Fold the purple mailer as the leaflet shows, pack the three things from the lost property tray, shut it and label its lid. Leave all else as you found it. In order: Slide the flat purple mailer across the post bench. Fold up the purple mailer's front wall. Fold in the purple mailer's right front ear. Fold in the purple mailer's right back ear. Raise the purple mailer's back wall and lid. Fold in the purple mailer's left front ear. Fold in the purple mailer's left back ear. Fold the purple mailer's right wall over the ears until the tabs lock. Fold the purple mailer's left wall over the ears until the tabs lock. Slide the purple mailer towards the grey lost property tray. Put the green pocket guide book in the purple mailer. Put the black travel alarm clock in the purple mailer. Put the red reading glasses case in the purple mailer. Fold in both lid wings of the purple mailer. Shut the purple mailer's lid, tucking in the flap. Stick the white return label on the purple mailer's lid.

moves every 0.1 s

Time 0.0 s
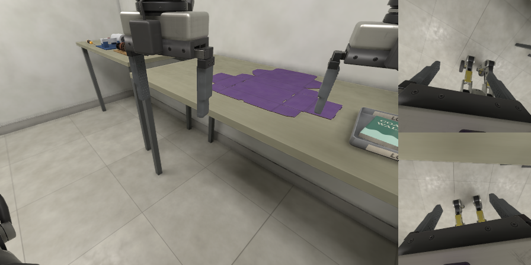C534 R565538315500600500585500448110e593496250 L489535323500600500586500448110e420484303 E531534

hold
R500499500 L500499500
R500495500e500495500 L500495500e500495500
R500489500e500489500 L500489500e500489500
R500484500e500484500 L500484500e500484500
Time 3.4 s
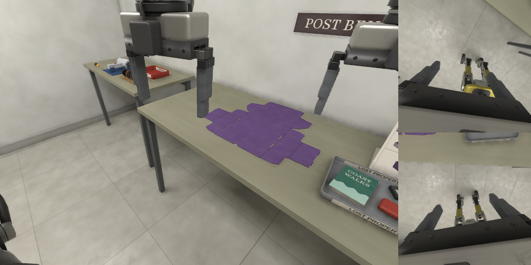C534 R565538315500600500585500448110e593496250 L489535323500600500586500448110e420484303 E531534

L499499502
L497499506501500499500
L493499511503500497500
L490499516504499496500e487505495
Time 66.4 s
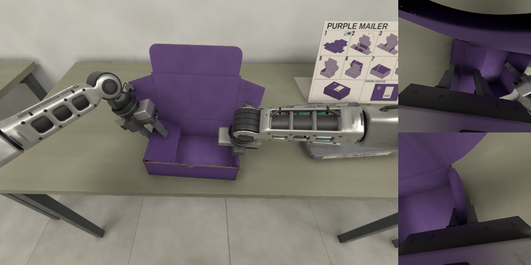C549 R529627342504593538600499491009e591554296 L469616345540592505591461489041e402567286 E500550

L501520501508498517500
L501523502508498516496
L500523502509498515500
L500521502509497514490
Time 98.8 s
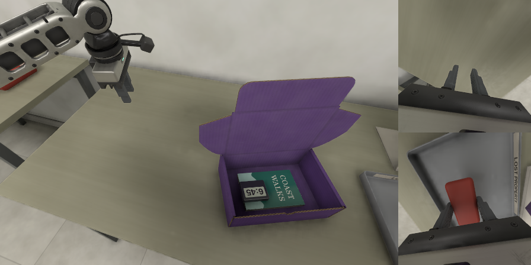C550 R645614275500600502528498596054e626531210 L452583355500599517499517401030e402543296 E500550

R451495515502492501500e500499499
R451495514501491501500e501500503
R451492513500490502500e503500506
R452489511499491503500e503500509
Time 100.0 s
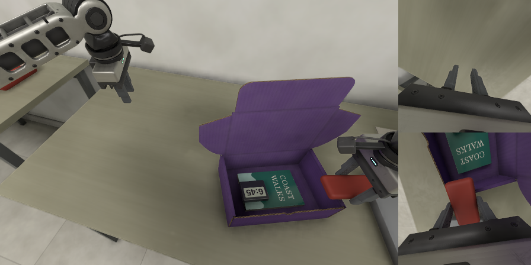C550 R583603297499600500499500600054e630532240 L452583355500599517499517401030e402543296 E500550

R454498520500496500500
R454503520500496500500e486501555
R459514518500496500500e481504552
R467524515500497499500e480508544
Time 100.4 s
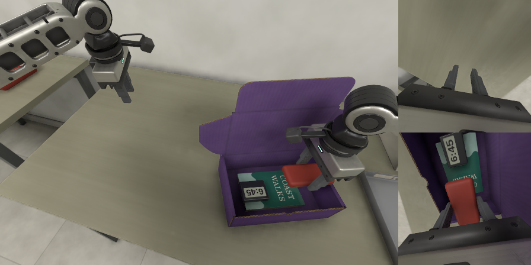C550 R565607305500600500493500600054e624533264 L453583355500599517499517401030e402543296 E500550

R481530508e487511526
R494530502e493511511
R500529499e497510504
R501526500
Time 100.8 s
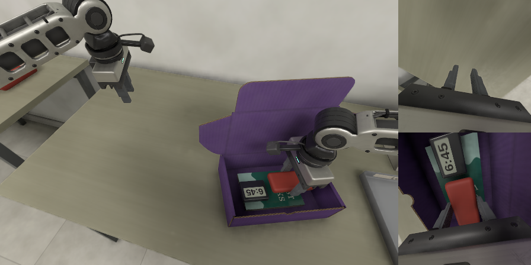C550 R561620306500600500493500600054e619538272 L452583355500599517499517401030e402543296 E500550

R501520500
R500514500
R500507500
hold
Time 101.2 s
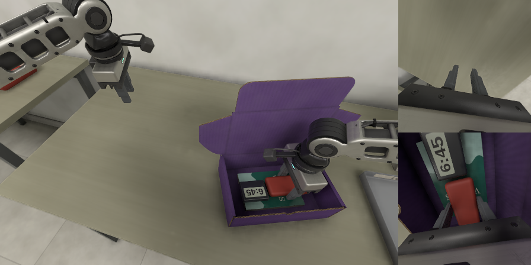C550 R561625306500600500493500600054e618541273 L452583355500599517499517401030e402543296 E500550

hold
R500500500
R500500500500500500510 L501498501
R500500500500500500508 L508487508497501498500
R500497500 L515476515495502497500
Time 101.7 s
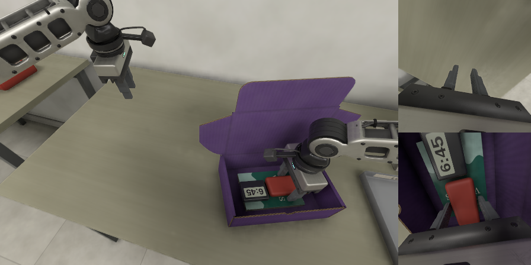C550 R562625306500600500493500600062e619541273 L455579357502599514498514401030e404542297 E500550

R500479500 L519470518494502497500
R501458500 L519470518494502497500
R502448497500500502500 L519470518494502496500
R504447492500500504495 L517472517495502497500
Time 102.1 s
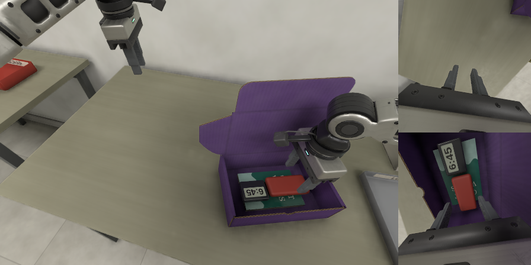C550 R562610306499600500493500600062e621536269 L462568364507600506496506400030e417534305 E500550

R509450484501500508500 L511482511497502498500
R514454477501501512493
R516456474502502516500
R515457476502502518494
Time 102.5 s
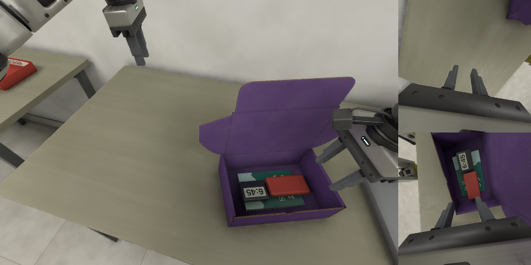C550 R568587296479598504495495600044e629531246 L465563367509600503494503400030e423531307 E500550

R511453489501501517500
R505449504501500515496
R498448517500500512500
R494451525500501509496
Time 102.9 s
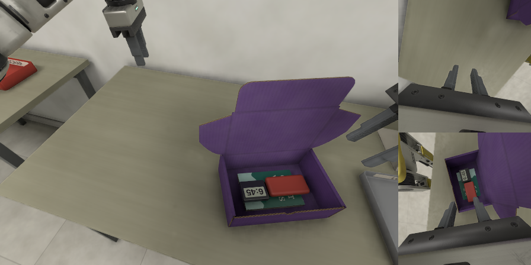C550 R569565299460591505497493600036e630530235 L465563367509600503494503400030e423531307 E500550

R492454532500501508500
R491457536499501508494
R490463541499501509500e491485540
R490470545499501510500
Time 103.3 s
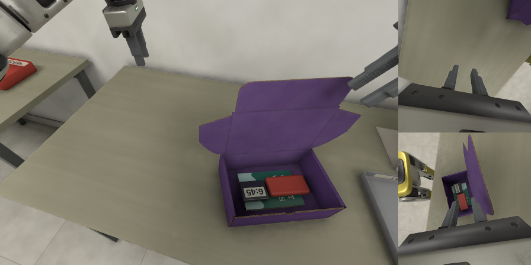C550 R565548315449586505499494600030e628525251 L465563367509600503494503400030e423531307 E500550

R491480550498503512500
R492492553497504514500
R493500555497504514500
R494504551497504513500e483501534
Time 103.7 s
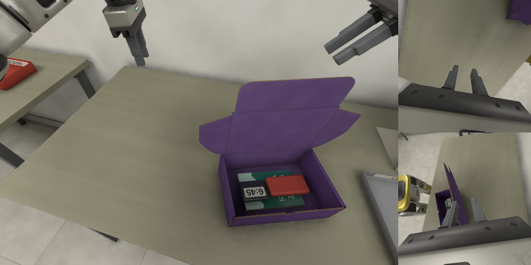C550 R563544335435575504504498600030e622523268 L465563367508600503494503400030e423531307 E500550

R496504532499503508500e489500520
R499503511
hold
R501500499500500500500
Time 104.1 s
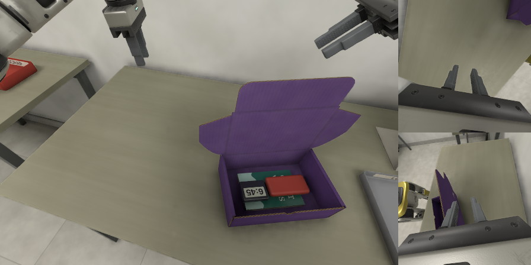C550 R562545343429571505507500600030e619523273 L465563367509600503494503400030e423531307 E500550

hold
hold
hold
B499500505
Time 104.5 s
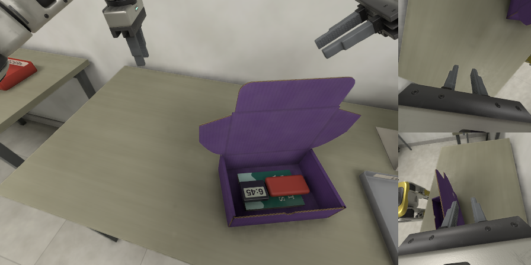C550 R562545343429571505506500600030e619523273 L465563367509600503494503400030e423531307 E500550

B497500513
B495500523
R499500500 L499500499 B493500532
B492500541
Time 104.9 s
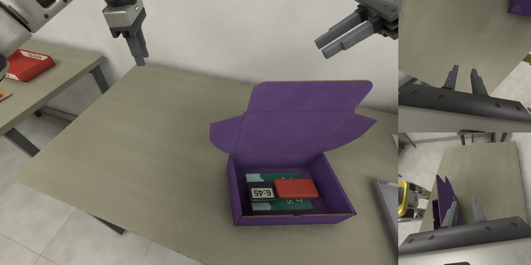C550 R562546343429571505506500600030e620523271 L465563366508600503494503400030e424531309 E500550

R499500500 L499500500500499500500 B490499548
L499500500 B489499556
R499500500 B487499562
B486499568
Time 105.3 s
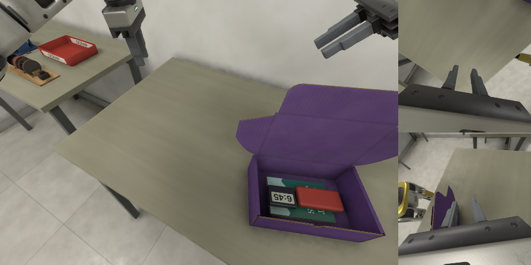C550 R561546343429571504506500600030e620523271 L464563366508600503495503400030e425531310 E500550

L499500500 B485499573
B485499577
B484499579
B484499580
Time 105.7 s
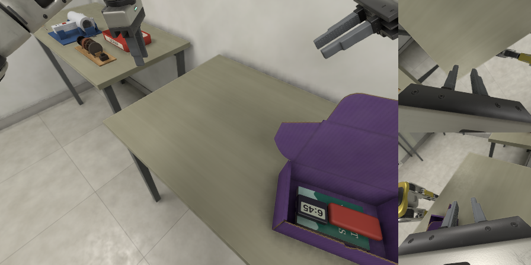C550 R561546343429571504506500600030e619523273 L464563367509600503495503400030e422531307 E500550

L500500499 B484499581
B484499580
B484499578
B485499575
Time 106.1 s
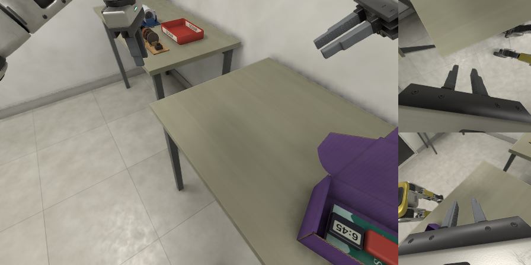C550 R561546343429571504506500600030e620523270 L464563366509600503495503400030e425531310 E500550

B486499571
B487499566
B488499560
B489499553
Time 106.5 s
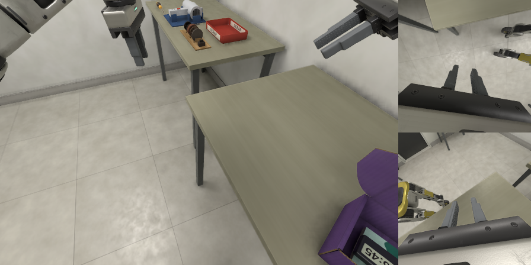C550 R561546343429571504506500600030e620523271 L464563366509600503495503400030e424531309 E500550

B491500545
R501500500 L501500500 B493500536
L501500501 B494500528
B496500519
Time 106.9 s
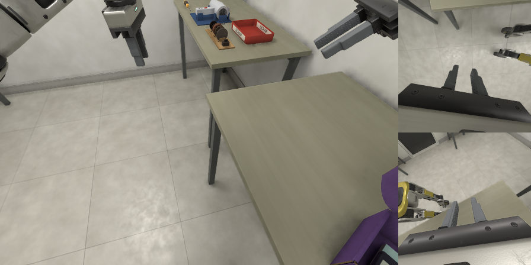C550 R561546343429571504506500600030e619523272 L464564367509600503495503400030e423531308 E500550

R501500499 L501499500 B498500510
R501500500 L501500500 B496500501
B488500495
L501499499 B476500490
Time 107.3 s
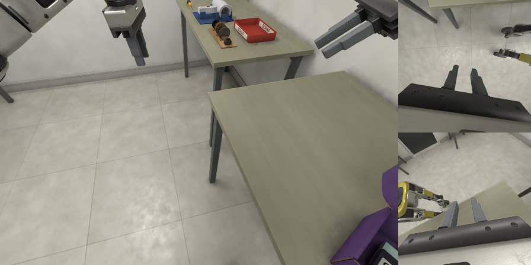C550 R562546343429571504506500600030e619523274 L465564366508600503495503400030e422531308 E500550

B464500486
B453501482
B445501480
R501499498 L500500499 B440501477
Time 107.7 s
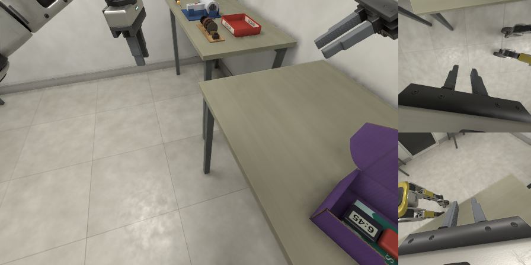C550 R562546343429571504506500600030e619523277 L465563367508600503495503400030e422531310 E500550

L501500499500501500500 B437501476
L501500500 B435502475
B436502476
B441501477
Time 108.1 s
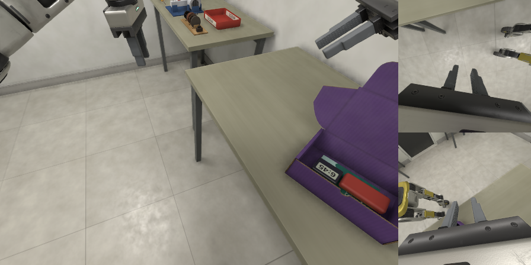C550 R562545343429571505506500600030e619523273 L465563367508600503494503400030e423531308 E500550

B447501480
B455501483
R499501502 L499501501 B465501486
B476500490
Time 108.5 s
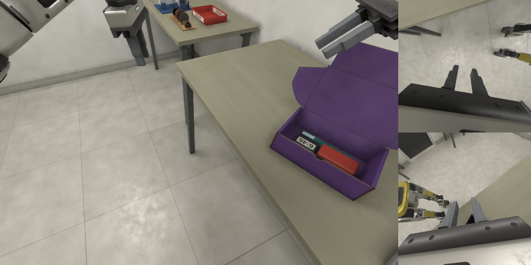C549 R562545343429571505506500600030e619523275 L465563367508600503494503400030e423531309 E500550

B488500495
B498500495
B504500488
B508500476
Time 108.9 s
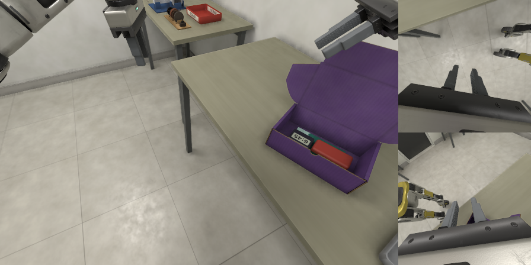C550 R562546343429571505506500600030e619523273 L465564367509600503494503400030e422531306 E500550

R502500499 B511499463
B514499452
L502500501 B517499443
B519499436
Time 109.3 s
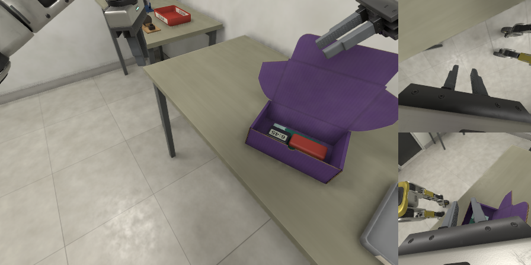C550 R562545343429571505506500600030e618523275 L465563367509600503494503400030e421531305 E500550

B521499429
R501500499 B522499425
B522498423
B522498424
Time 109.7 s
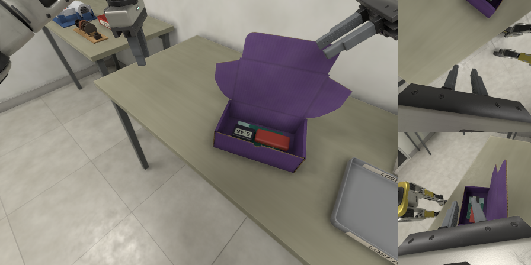C550 R562545343429571505506500600030e619523272 L465563367508600502494503400030e424531307 E500550

B522498426
B521499430
B519499436
R500500500 B517499444
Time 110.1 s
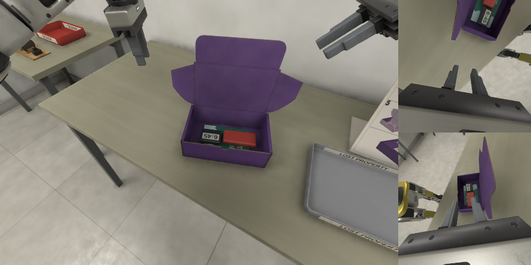C550 R562545343429571505506500600030e618523274 L465563367508600502494503400030e422531305 E500550

B514499454
R499500500 B510500465
L499500499 B507500477
B503500489
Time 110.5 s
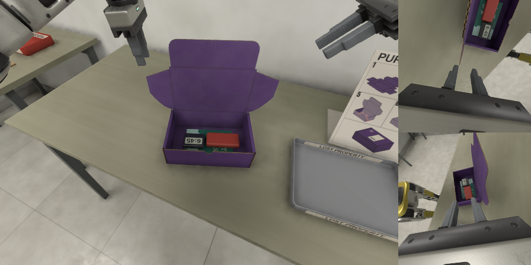C550 R562545343429571505506500600030e619523273 L465563367508600503494503400030e423531307 E500550

R498500501 L498500500
hold
hold
R501500500 L500500500
